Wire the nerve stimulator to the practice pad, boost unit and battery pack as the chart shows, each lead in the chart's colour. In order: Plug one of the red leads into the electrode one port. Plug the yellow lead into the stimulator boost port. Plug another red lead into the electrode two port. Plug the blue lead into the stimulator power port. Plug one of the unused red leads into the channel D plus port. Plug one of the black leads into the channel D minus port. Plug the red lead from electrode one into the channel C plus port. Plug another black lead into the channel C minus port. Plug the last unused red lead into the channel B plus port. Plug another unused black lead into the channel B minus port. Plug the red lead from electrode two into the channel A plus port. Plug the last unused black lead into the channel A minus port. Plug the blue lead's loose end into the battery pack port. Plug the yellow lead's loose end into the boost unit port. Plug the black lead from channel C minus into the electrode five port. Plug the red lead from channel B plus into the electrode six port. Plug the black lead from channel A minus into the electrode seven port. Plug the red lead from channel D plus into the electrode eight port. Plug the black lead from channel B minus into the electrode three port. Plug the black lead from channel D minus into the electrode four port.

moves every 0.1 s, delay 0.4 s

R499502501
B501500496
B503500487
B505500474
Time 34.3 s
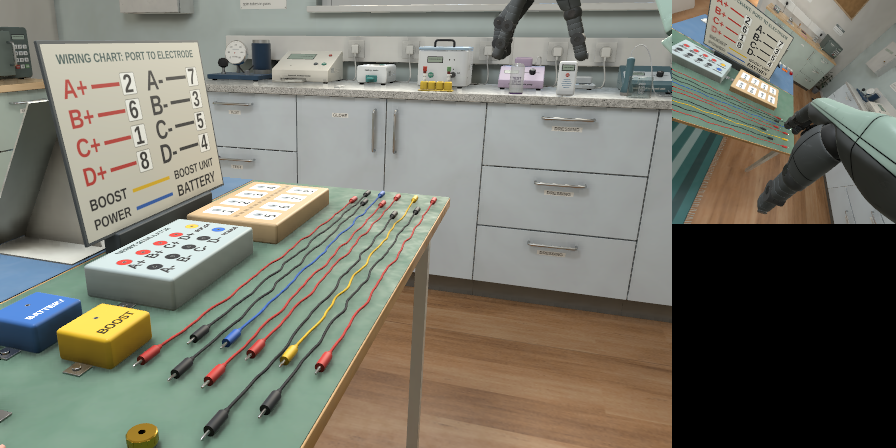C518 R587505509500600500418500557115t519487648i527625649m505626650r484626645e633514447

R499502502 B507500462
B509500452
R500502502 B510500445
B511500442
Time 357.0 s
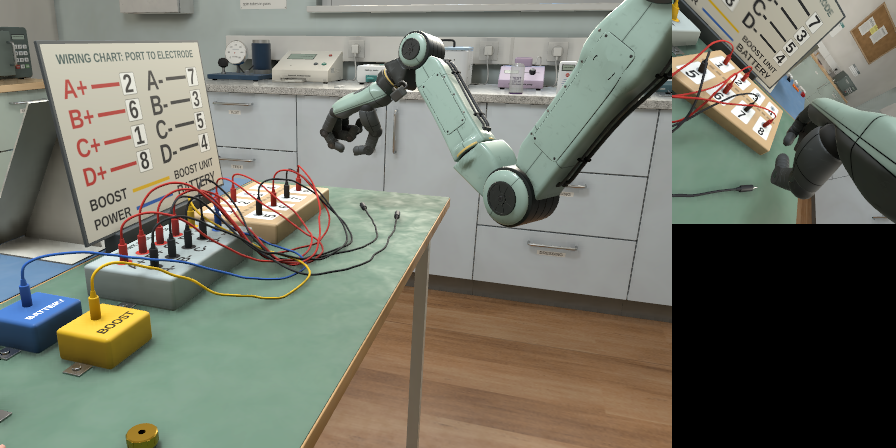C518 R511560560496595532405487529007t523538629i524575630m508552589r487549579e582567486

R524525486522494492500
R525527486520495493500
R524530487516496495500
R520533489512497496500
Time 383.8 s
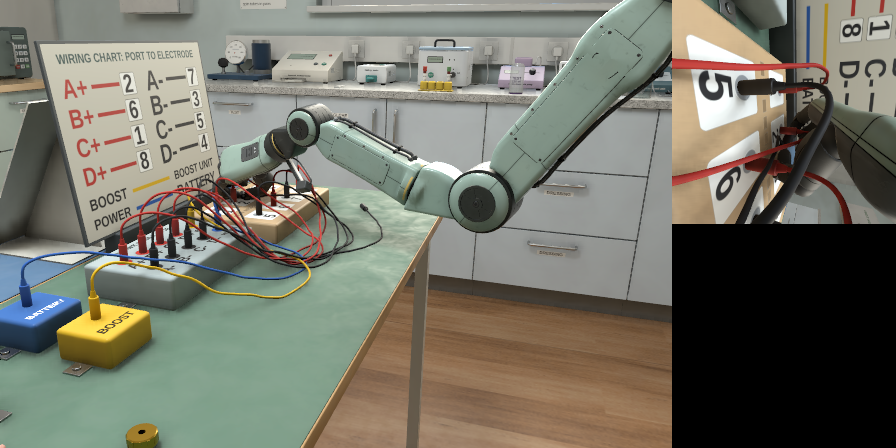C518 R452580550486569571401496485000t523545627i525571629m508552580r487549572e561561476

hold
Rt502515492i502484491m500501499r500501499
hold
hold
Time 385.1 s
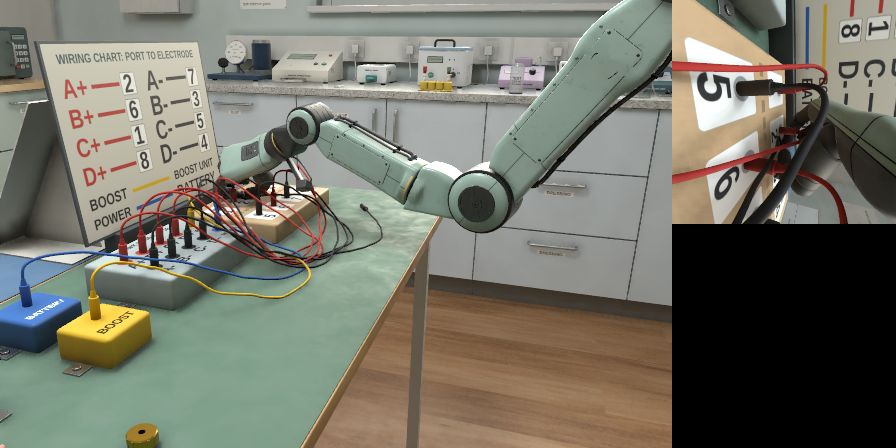C518 R452579549487569571401496485000t523545627i526570630m508554576r487551568e561561476

R500487503484508505500i500492496
R500491504480510507500
R500493505479510507500
R500494505479510507500
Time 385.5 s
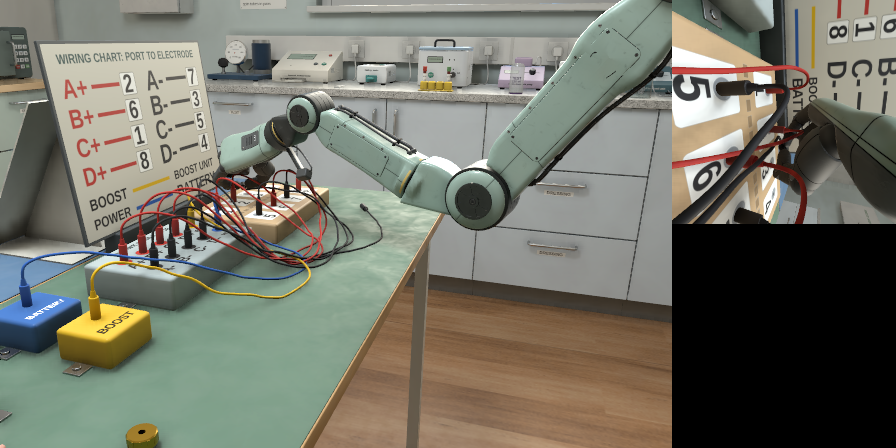C518 R452572550488574566401493489000t523544628i525570631m508554575r487552567e559559478

R500495505479510507500
R501497505478510507500
R501496506478510507500
R502496507479510507500
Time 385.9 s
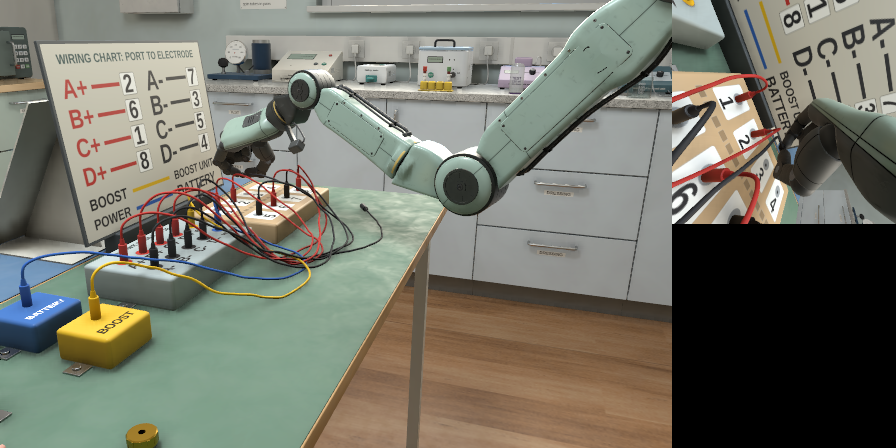C518 R452569551488590542402483508000t522544628i524570630m508554575r487552567e556554484

R502497507479510507500
R502500507479510507500
R502501506479510507500
R502502506479511507500
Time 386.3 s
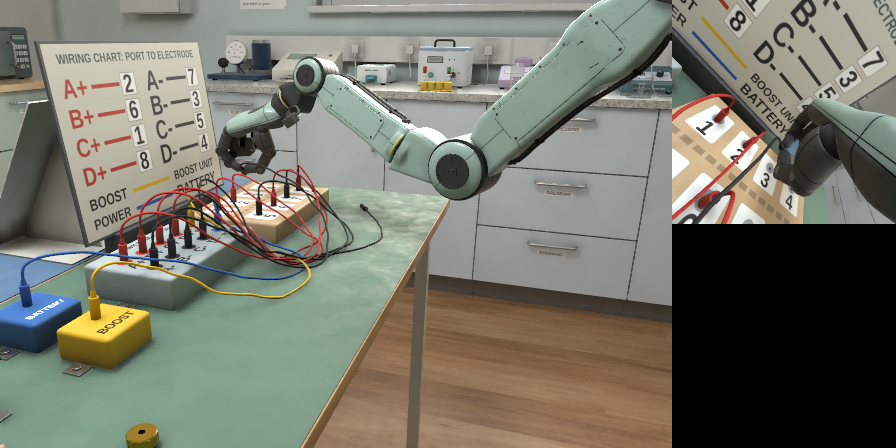C518 R452567552482598513407479529000t522544628i524570630m508554575r487552567e555550491

R502503505479511508500
R502503504479510508500
R503505504479510507500
R502505504479510507500
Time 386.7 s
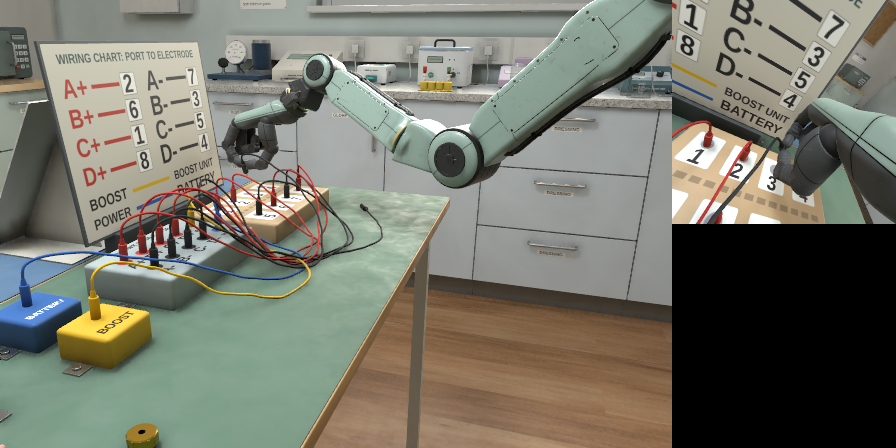C518 R453567554473595485415483550000t522544628i524569630m508554575r487552567e557548497

R502507504481509506500
R502509503485507505500
R501513502492504503500
R500515501498502501500
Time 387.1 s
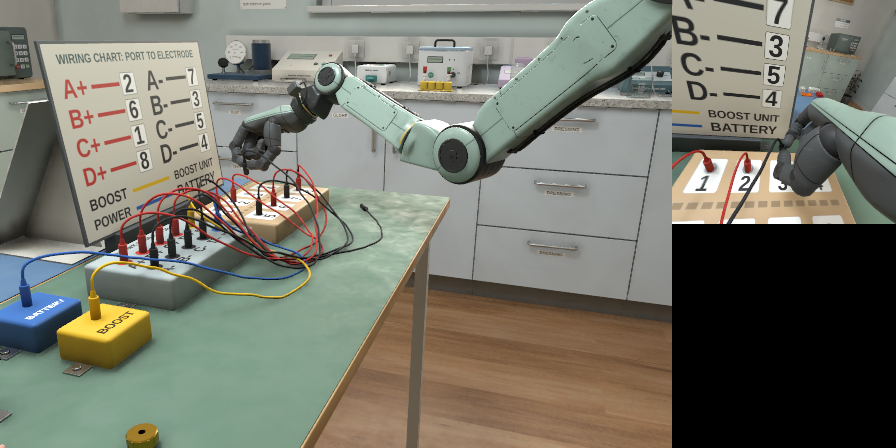C518 R453568555458582461426494567000t522544628i524569630m508554575r487552567e560548500

R500510499
R500504499
hold
hold
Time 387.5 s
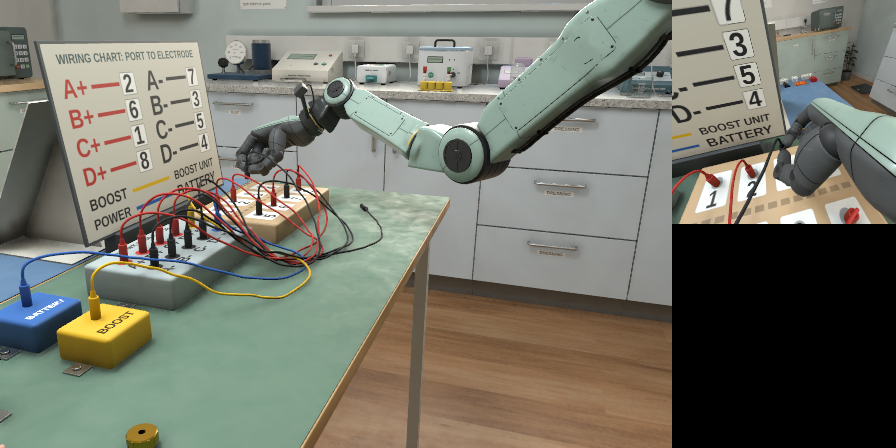C518 R453572556452574452430501572000t522544628i524569630m508554575r487552567e562549501

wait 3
R501503499499500501500
R501505499497500501500
R501506499
R500504499
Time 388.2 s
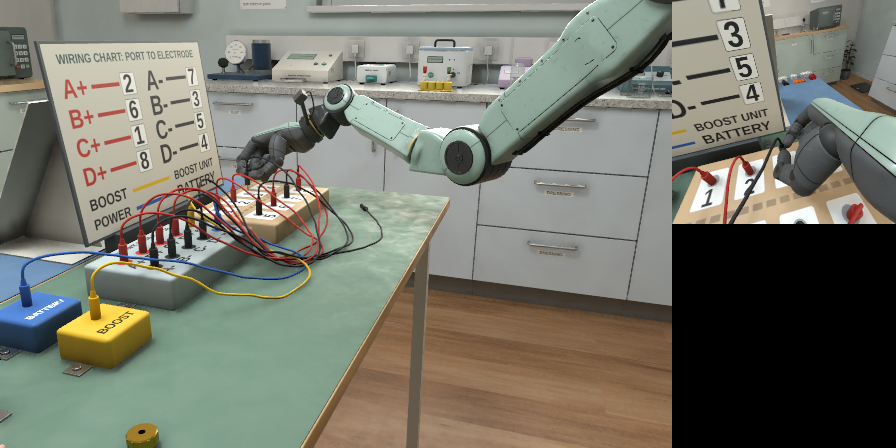C518 R453573556452574453431501572000t522544628i524569630m508554575r487552567e562549501

R500505499
R500504500
R500504500
R499505499
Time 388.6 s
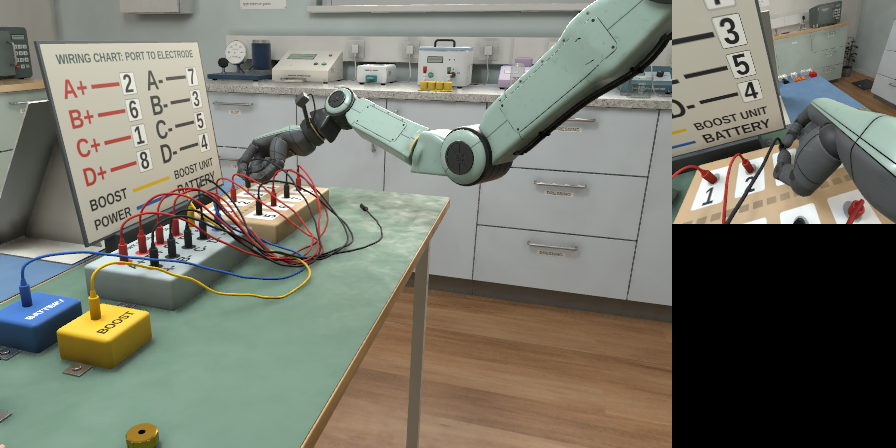C518 R454575555451572451431502572000t522544628i524569630m508554575r487552567e562549501

Rt500509496i501491496m500500501
Rt500511495i502489495
Rt501512494i503488494
Rt501514492i503486492
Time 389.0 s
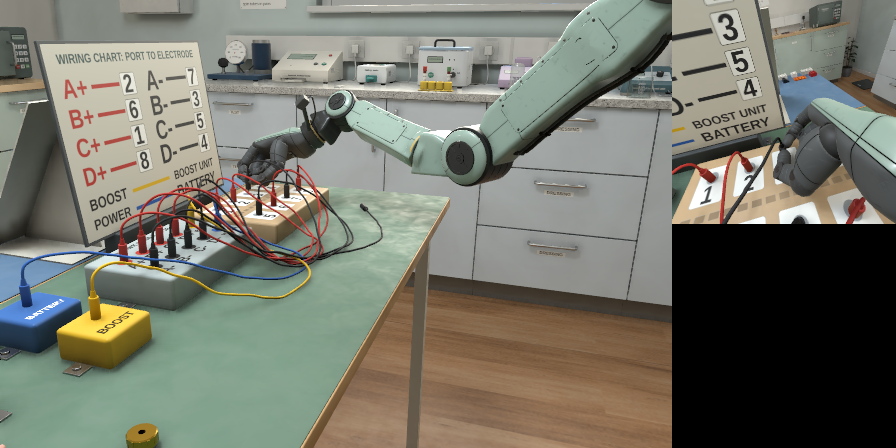C518 R454576556451572451431502572000t522544628i524569630m508554575r487552567e562549501

Rt501516492i502485491
Rt502516491i502484491
hold
hold
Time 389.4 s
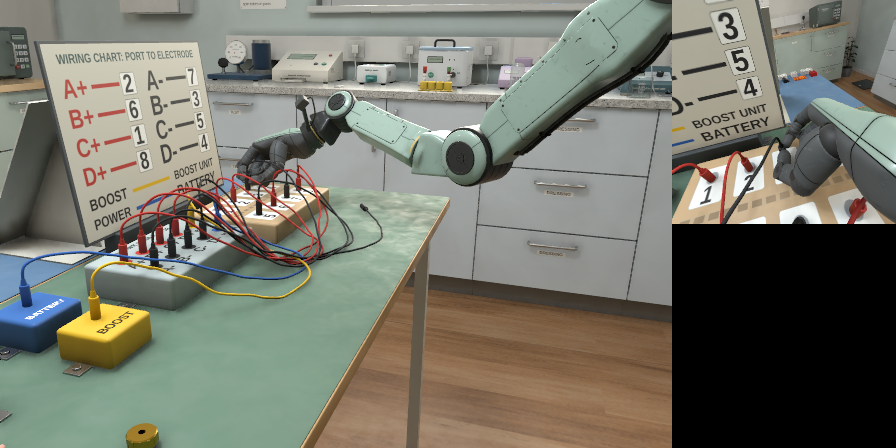C518 R454576555451572451431502572000t522544628i526569631m508554576r487552567e562549501

R500504500
R501505501
hold
R500506500501500499500
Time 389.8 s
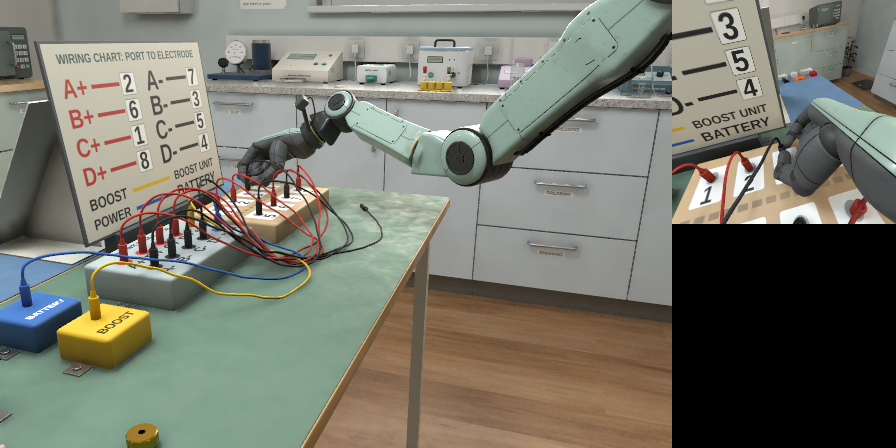C518 R453576556451572451431502572000t522544628i524569631m508554576r487552567e562549501

R500507500
R500507500501500499500
R500507500
R500508499501500499500
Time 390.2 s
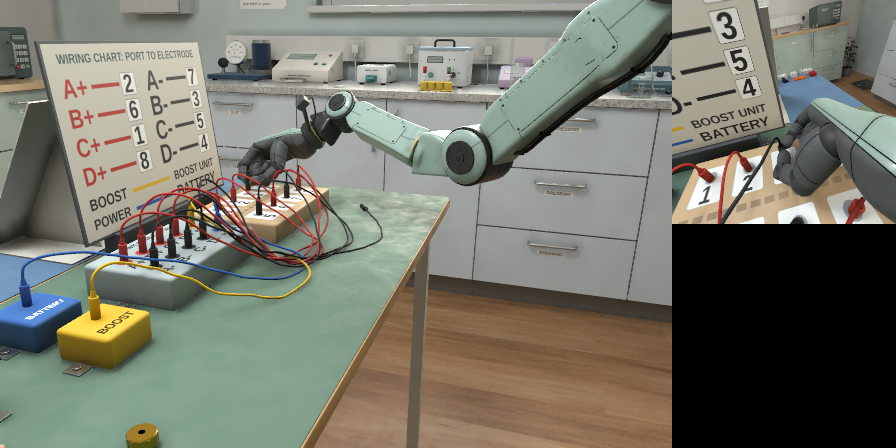C518 R454577556451573452431501572000t522544628i524569631m508554576r487552567e562549501

hold
hold
hold
R499508499500500498500
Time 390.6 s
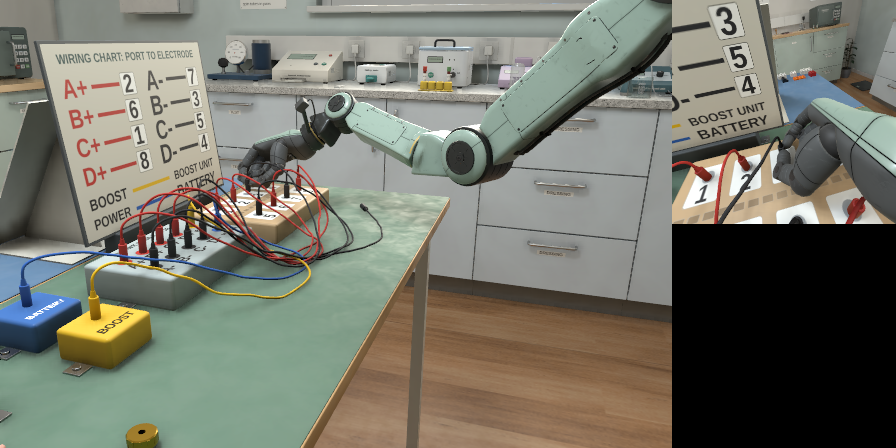C518 R454577556452574453431501572000t523544628i524568631m508554576r487552567e562549501

R499509498
R499510498501500498500
R499512498501500498500
R499512498501499498500
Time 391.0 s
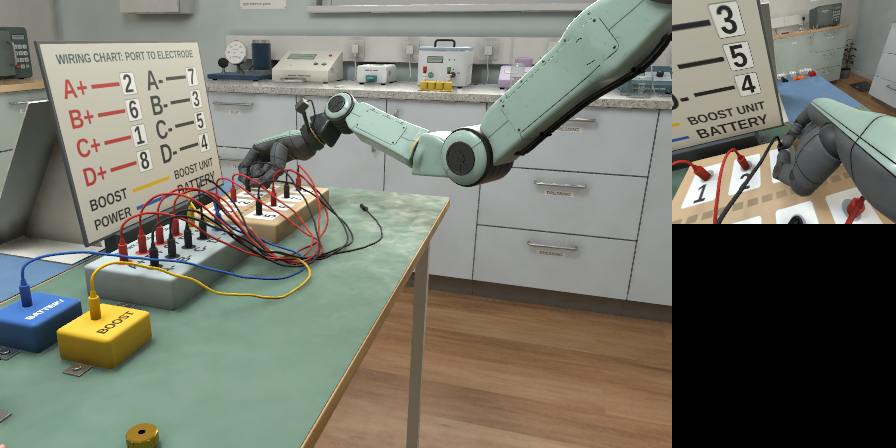C518 R454578556452574453431501572000t523544628i524568631m508554576r487552567e562549501

R499512498501499497500
R498512498501500497500
R498511497
hold
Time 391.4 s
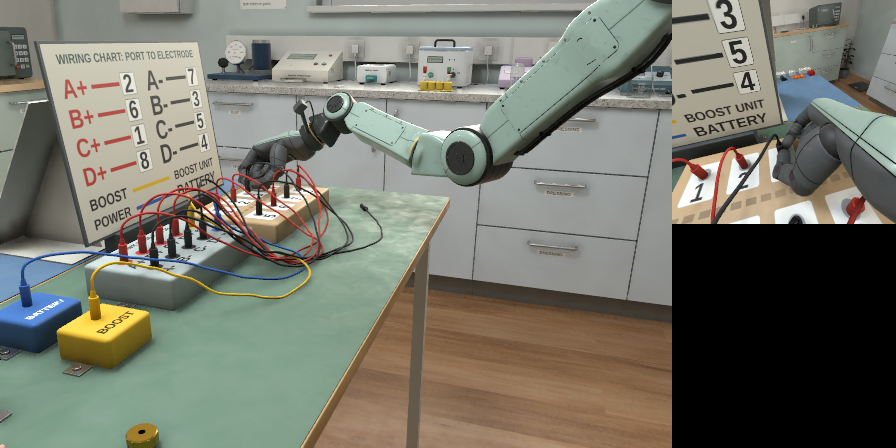C518 R454579557453576454431501572000t523544628i525568630m508554576r487552567e562549500

R498512497
Rt500516491i503486491
hold
R498511497t499513494i502489494
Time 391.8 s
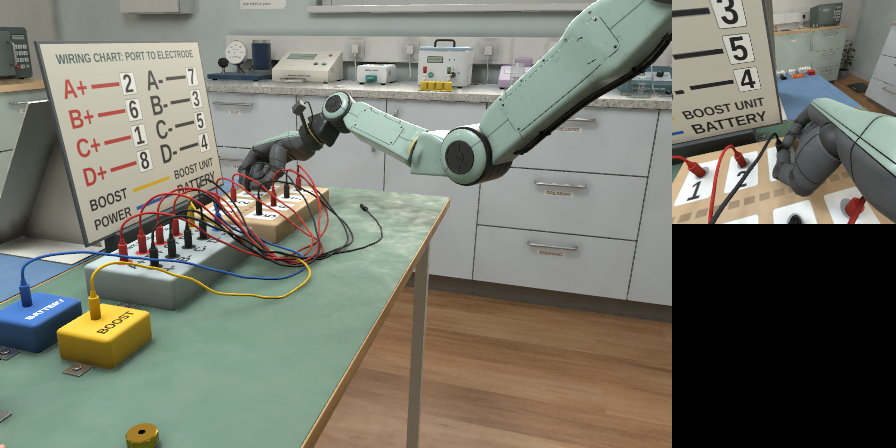C518 R454579557454577455431501572000t523544628i525568630m508554576r487552567e562549500

R499506498t501505498i501496499
R500501499t501500500i500500501
R499498499t502499500i500501501
R499497499501500499500t501499500i500502500
R499497499503500498500t501498500
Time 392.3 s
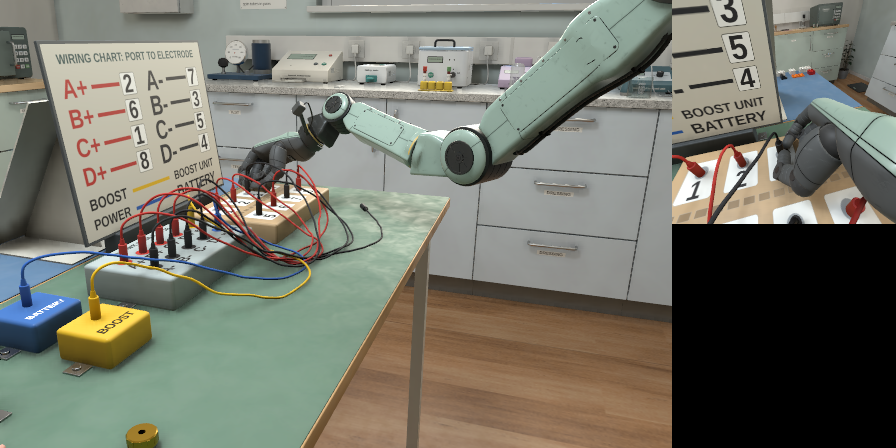C518 R454580557455577455431501572000t522544628i525567630m508554576r487552567e562549500

R500497499505500496500t500496500i499504500
R499497499506500494500t500496500i499504500
R498498498506500494500i499504500m500499503r500499502
R497498497506500496500i500503500m500499507r500498506
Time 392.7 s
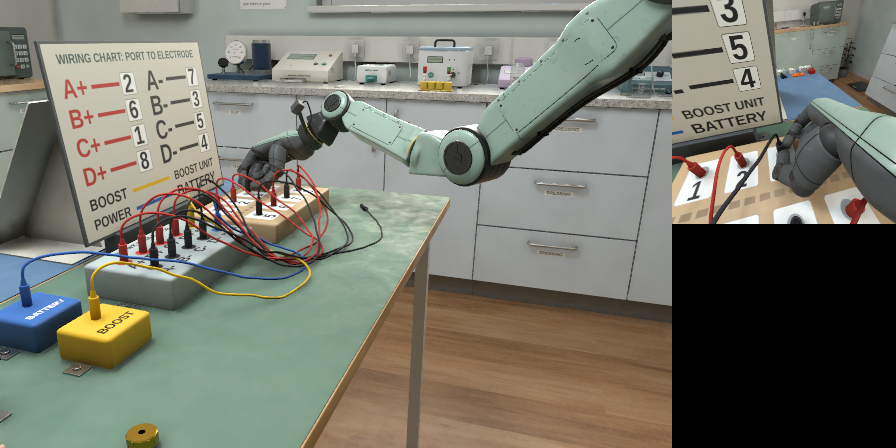C518 R454579557456578456431502572000t523543628i525569630m508554576r487552567e561549500

R497499496504499497500t499499500m500500507r500499507
R498501496m500500507r500499506
R498501498m500500506r500499506
Rm500499505r500498505
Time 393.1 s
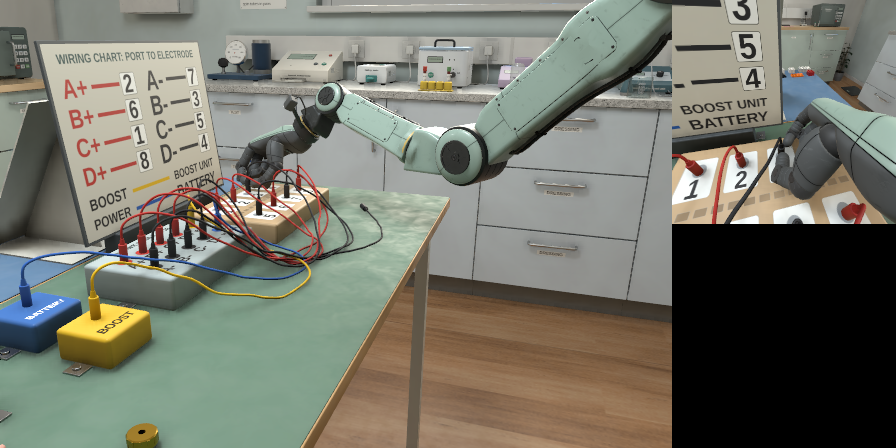C518 R454578556462585463431501572006t523539628i524574630m508553578r487552568e559549498

R499501499
Rm500500502r500499502
hold
hold
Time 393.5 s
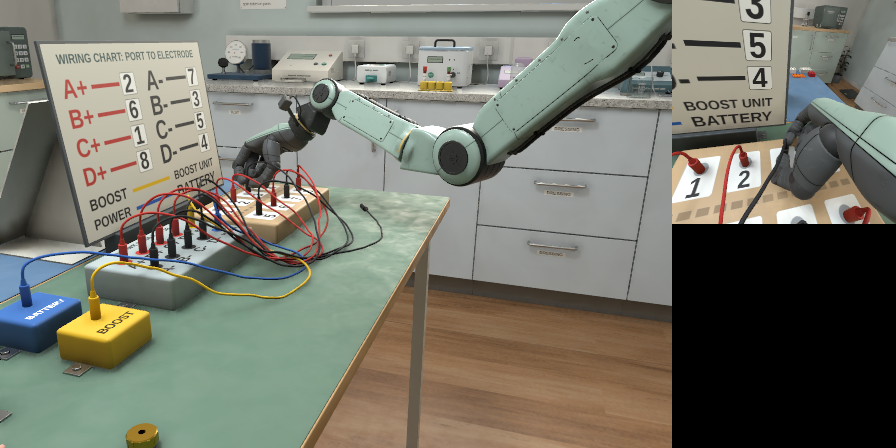C518 R453577556464586465430500572007t522538628i524575630m508553588r487549578e558548498

Rt500503500i500497500
R501501499t500504500i500496500
R501502499i500495500
Rt500503500i501495500
Ri501495500
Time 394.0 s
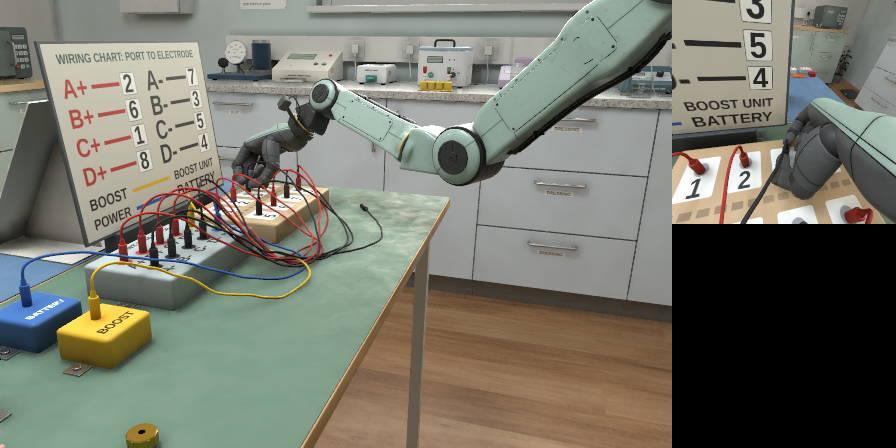C518 R453578555464586465430500572007t522538628i524575630m508553590r487548580e558548498

Rt500501499i500498499
R500503499t501507496i501493495m500500497r500501497
R500504499t502514493i503487492m500499496r500500496
R501504499t502515492i503486491
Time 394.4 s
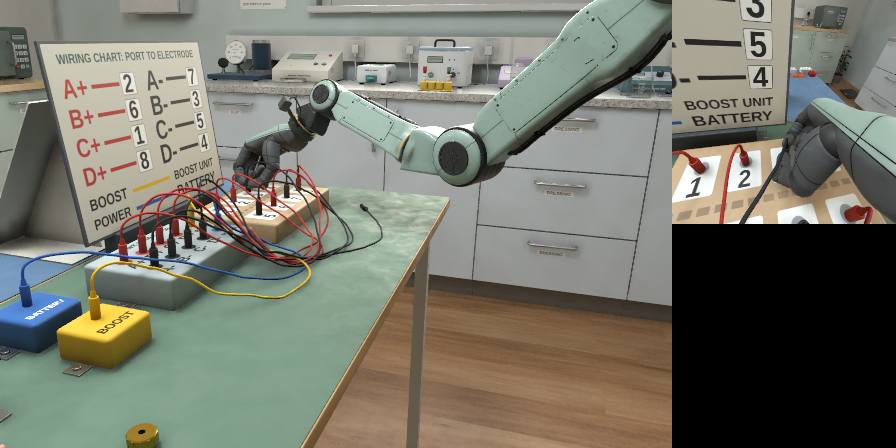C518 R453578555464586465430500572001t522541628i525569631m508553590r487548580e558548498

R501504499t501516493i502484492m500500496r500500497
Rt502515493m500500496r500500497
Ri501484491m500500496r500500497
R500505499m500500496r500501497
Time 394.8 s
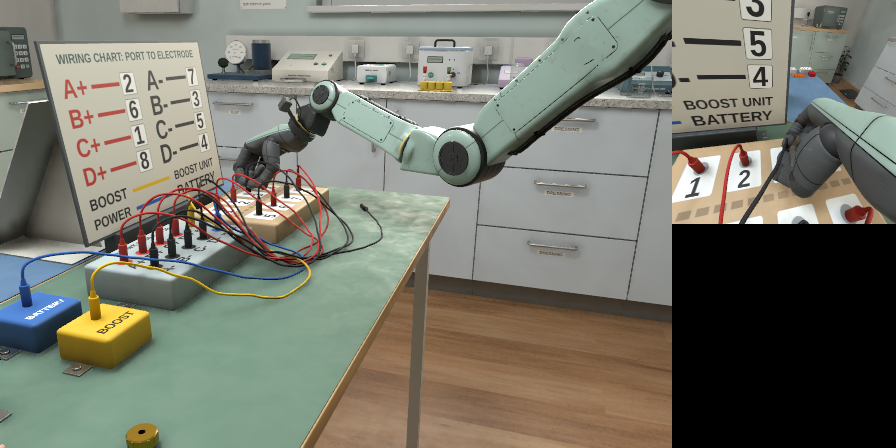C518 R453578555464586465430500572000t523543627i527568630m508552586r487549576e559549498

R500506499m500500496r500501497
R500508499
R500510499m500501497r500501497
R500512499
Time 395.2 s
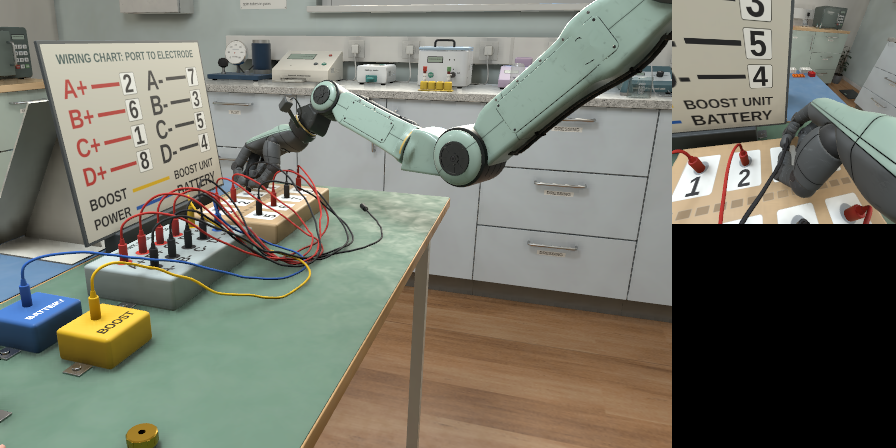C518 R453578555464586465430500572000t522543627i527568631m508552582r487549573e559549498

R500514499
R501515499t503515494m500501499r500502499
R501515499
hold
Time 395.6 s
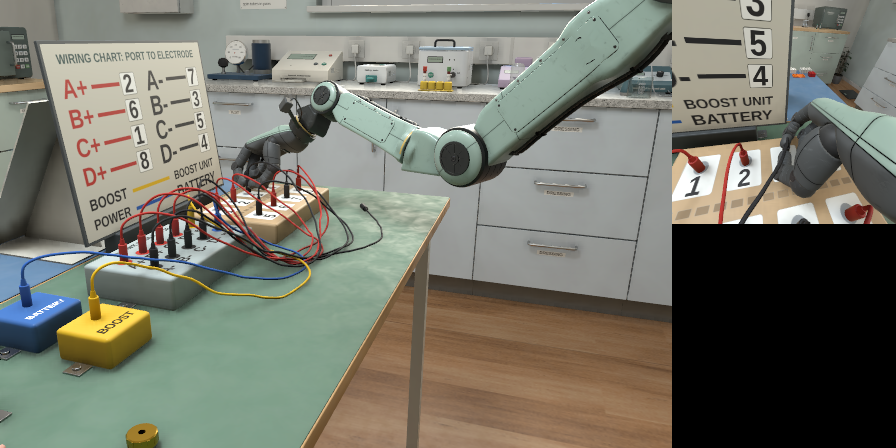C518 R453579555463586465430499572000t522543627i527568630m508553577r487550569e559549498

R501512500
hold
hold
R500505499t501507497i500491496
